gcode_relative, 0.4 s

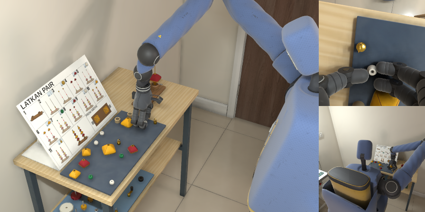R 707 -73 773, 0 1 -100, -9 100 1, 10, tips 0 -17 158, 15 16 160, -15 14 159. Base. Camera -3 1176 1945, 36 -71 -60, -89 -46 1

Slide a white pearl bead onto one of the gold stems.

G91 G1 X4.2 Y-11.3 Z43.1 A0.0 B0.0 C-0.3 S7.7
